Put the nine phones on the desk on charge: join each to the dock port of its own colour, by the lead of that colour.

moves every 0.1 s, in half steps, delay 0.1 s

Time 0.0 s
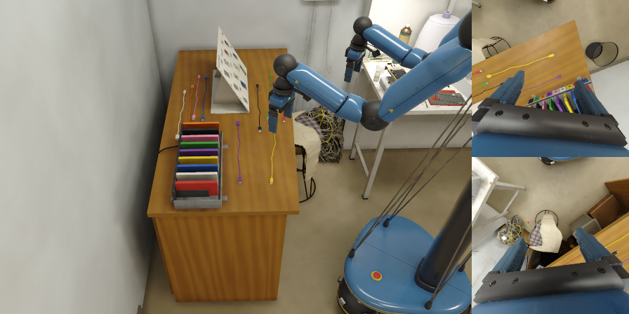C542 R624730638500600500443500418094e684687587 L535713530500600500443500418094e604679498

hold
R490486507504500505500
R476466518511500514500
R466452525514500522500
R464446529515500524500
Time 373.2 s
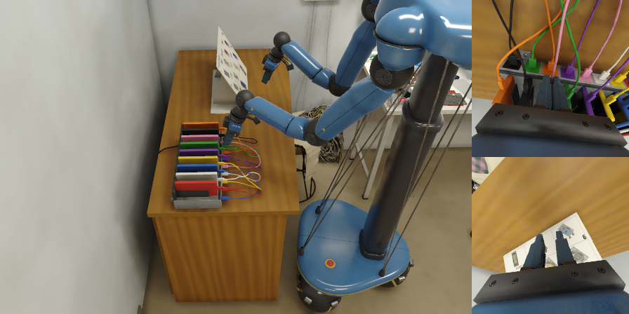C542 R529751663473595513458501409023e604724610 L484768568466594499503499400006e567714520

L479498498501500506500
L475498499
L471498500
hold
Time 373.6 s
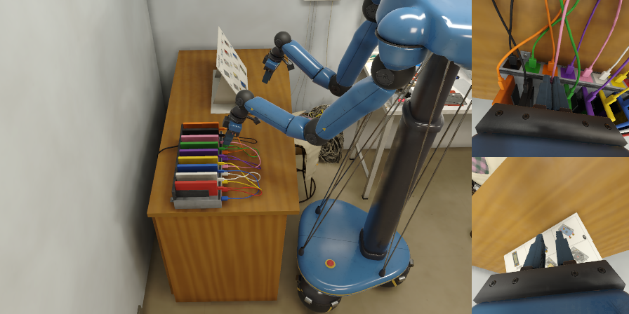C542 R530750663473595513458501409023e605724611 L484768568466594499502500400006e566713520

L471498498500500508500
hold
L475498499501500506500
L484498499503500504500
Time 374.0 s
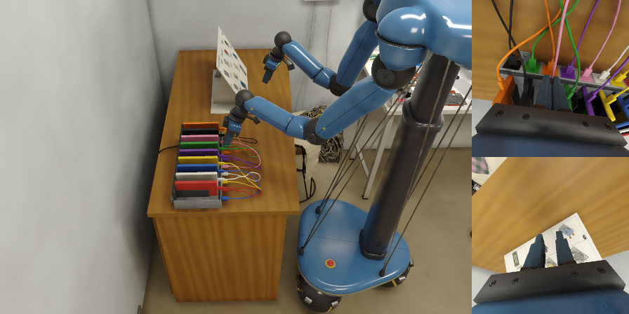C542 R530750663473595513458501409023e604724610 L484768568466594498502499400006e566713520

L487498499
L492498500501498504500
L492498500
hold
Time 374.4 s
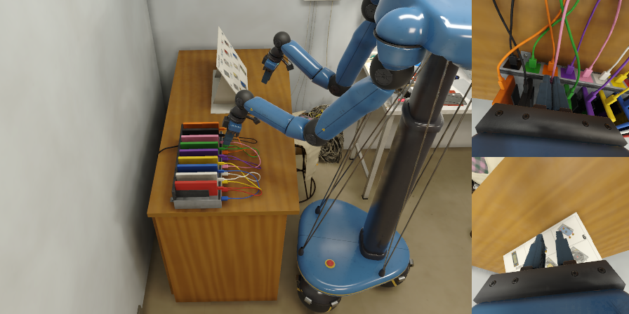C542 R529751663473595513458501409023e604724610 L484768568467594499503500400006e567714520

L489498498
L487498499
L485498499
hold
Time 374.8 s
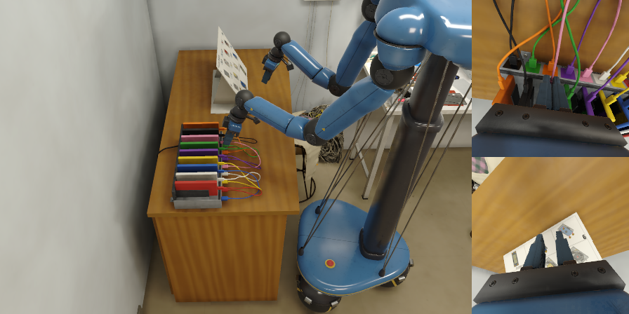C542 R529751663473595513458501409023e604724610 L484768568467594499503500400006e567714520

hold
hold
L492502500
L496506499
L498506498
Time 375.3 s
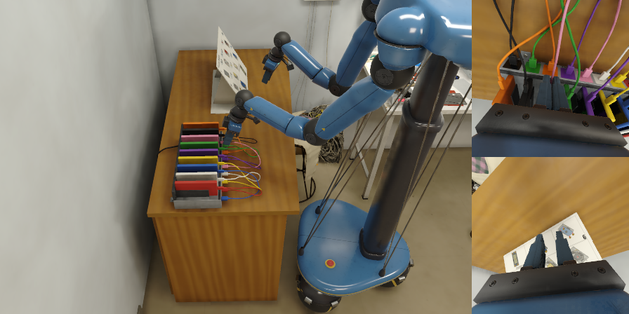C542 R529751663473595513458501409023e604724610 L484768568466594499503500400006e567714519

hold
hold
hold
L500498500
L504496499
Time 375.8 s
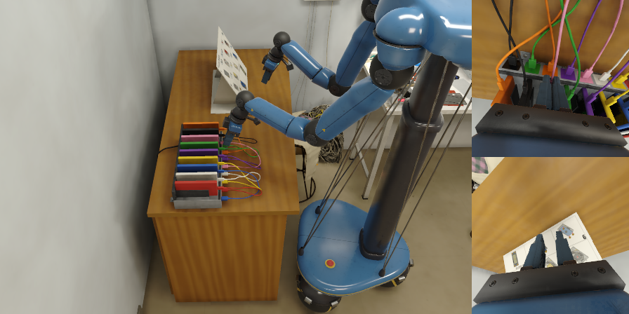C542 R529751663473595513458501409023e604724610 L484768568466594499503500400006e567714519

L508496500
L508496500
hold
L502498500
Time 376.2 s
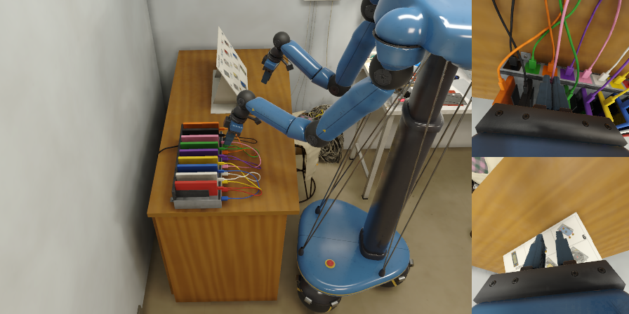C542 R529751663473595513458501409023e604724610 L485768568465594499503500400006e568715519

hold
hold
L498498500
L496498501498502500500
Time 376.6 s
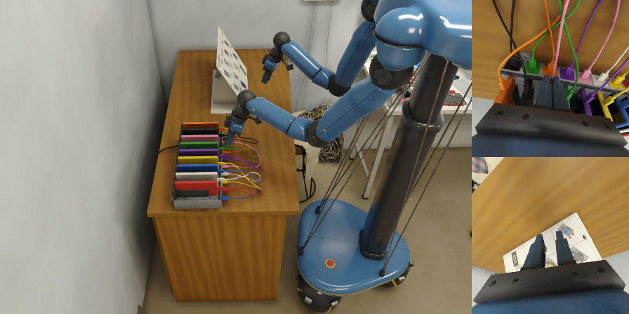C542 R529751663473595513458501409023e604724610 L485767568465594499503500400006e568715519

L496498499
L496500499500500500500
L494500499
L494500499
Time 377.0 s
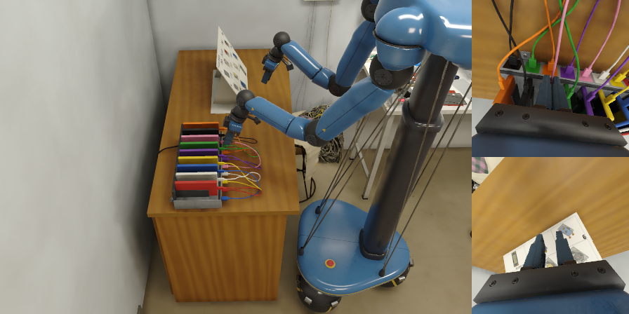C542 R529751663473595513458501409023e604724610 L484767568466594499502500400006e567714519

L492498500
L490498500500500502500
L485498499501500504500
L482498500
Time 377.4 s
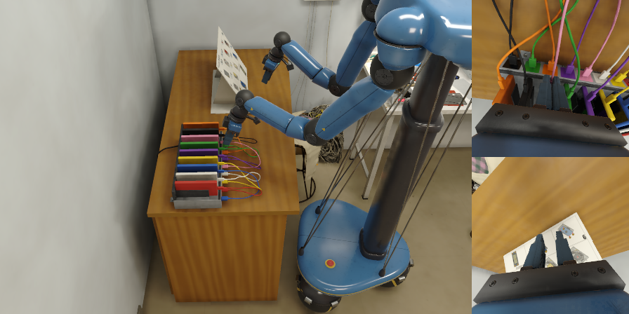C542 R529751663473595513458501409023e604724610 L484767568466594499502500400006e567714520

L477500499499500506500
L473500499
L473500499
hold
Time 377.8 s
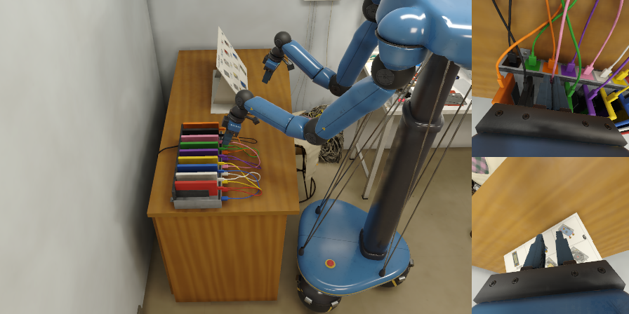C542 R529750663473595513458501409023e604724610 L482767568465594498502499400006e566713520

hold
hold
L490500500500500502500
L498500500502500500500
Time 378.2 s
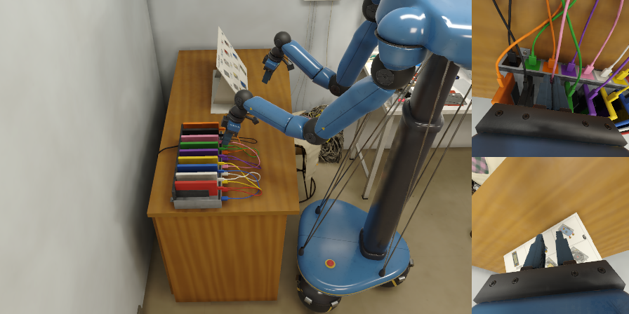C542 R529751663473595513458501409023e604724610 L482767568465594498502499400006e566713520

L502500500
L504500499500500500500
hold
hold
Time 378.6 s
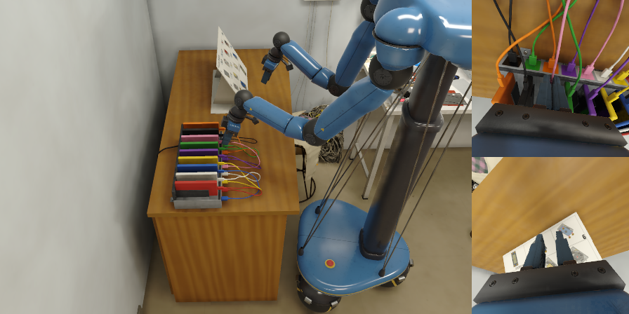C542 R529751663473595513458501409023e604724610 L482767568465594499502500400006e566714520

L500500500
L496500499
L494500499
hold
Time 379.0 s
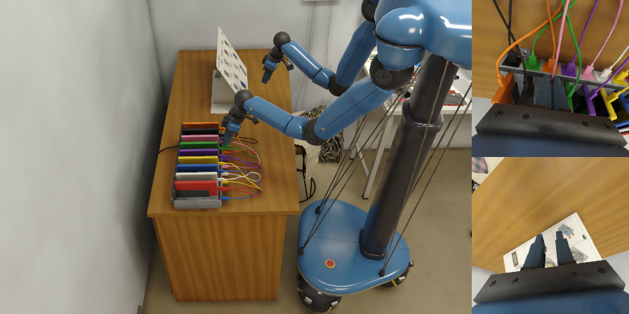C542 R529751663473595513458501409023e604724610 L482767568466594499502499400006e566713520

hold
R500500500500500500540 L498500500500500500512
R500500500500500500540
R500500500500500500540
R500500500500500500540
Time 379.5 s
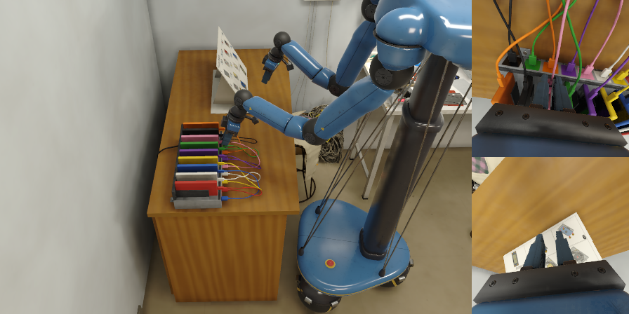C542 R529751663473595513458501409037e604724610 L482767568466594499502499400018e566713520

R500500500500500500540
R500500500500500500540
R500498500500500500531
hold
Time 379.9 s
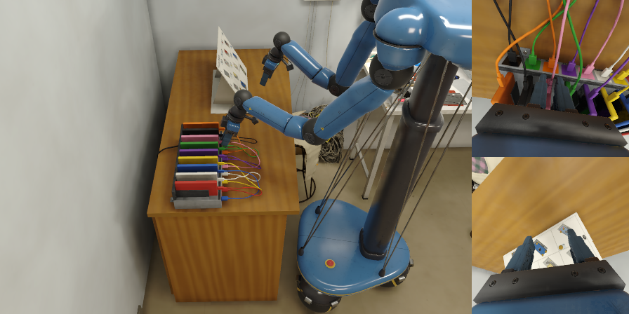C542 R529751663473595513458501409063e604724611 L482767568466594499502499400018e566713520

hold
hold
hold
hold
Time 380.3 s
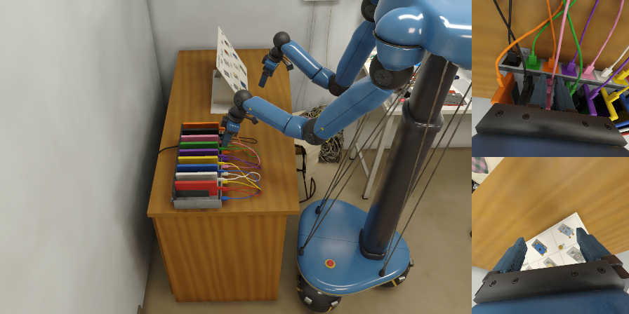C542 R529751663473595513458501409094e604724611 L482767568466594499502499400018e566713520

L504482499
L508450500
L517426503
L526414507499500504500
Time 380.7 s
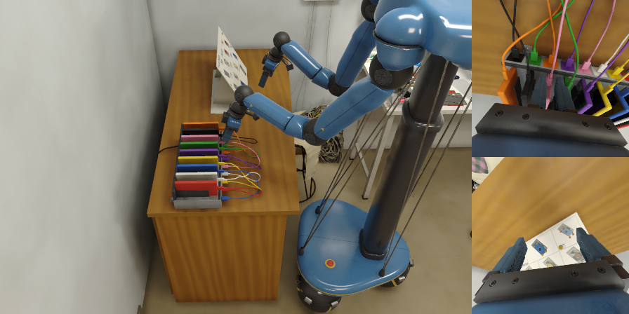C542 R529751663473595513458501409094e604724611 L484758568465594499502500400018e567714520

L531412512498500511540
L534420515499500515540
L530444514501500512540
L514474507501498506540
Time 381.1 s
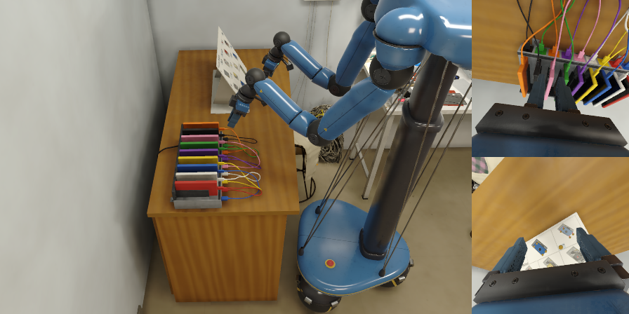C542 R529751663473595513458501409094e604724611 L491741571457590499502500400038e571715521

L502494502500498500540
L498500500500500498540
L500500500500500500536
L500500500
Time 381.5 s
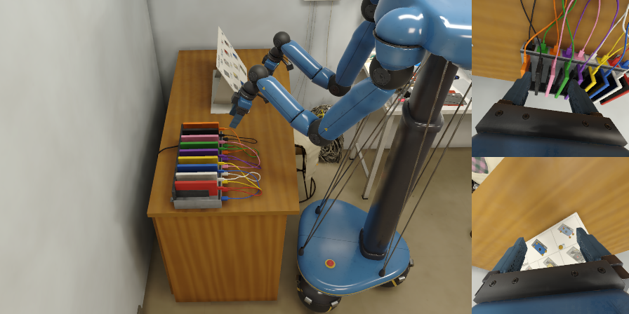C542 R529751663473595513458501409094e604724611 L491741571457590499503500400085e571715521

hold
hold
hold
hold
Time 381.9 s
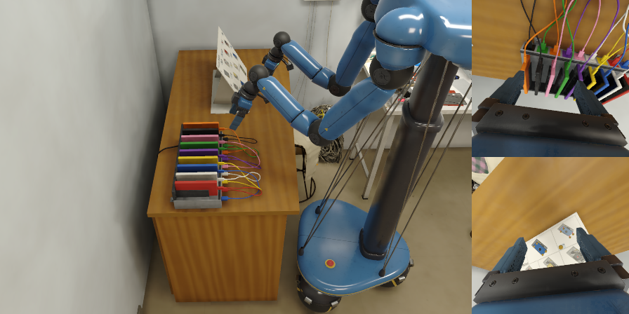C542 R529751663473595513458501409094e604724611 L491741571457590499503500400094e571715521

hold
hold
hold
hold
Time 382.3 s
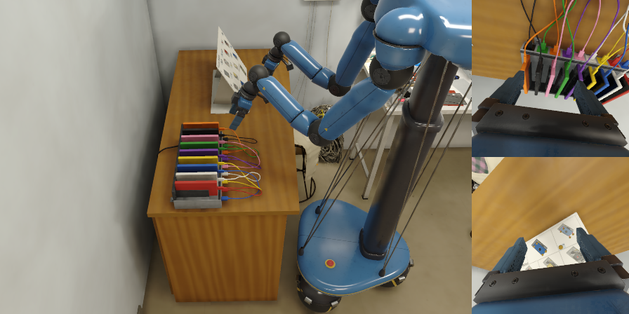C542 R529751663473595513458501409094e604724611 L491741571457590499503500400094e571715521

hold
hold
hold
hold
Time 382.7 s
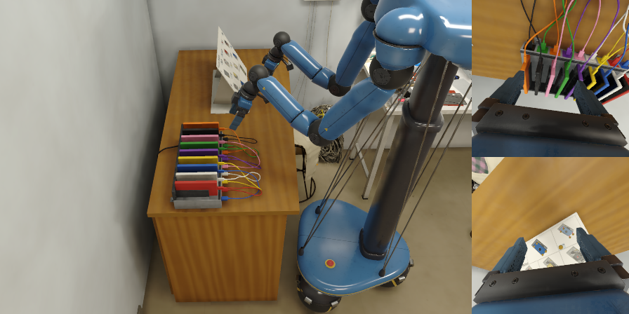C542 R529751663473595513458501409094e604724611 L491741571457590499503500400094e571715521

done
